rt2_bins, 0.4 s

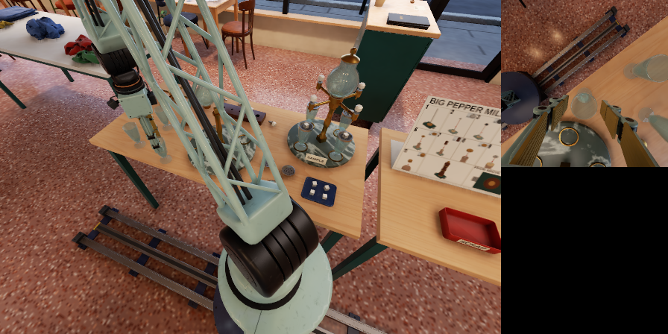R 608 -290 123, 0 0 -100, 70 -71 0, 78. Base. Camera 9 140 727, 24 -58 -78, -93 -38 0

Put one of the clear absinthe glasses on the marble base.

0 128 128 126 128 127 128 142 128 128 128
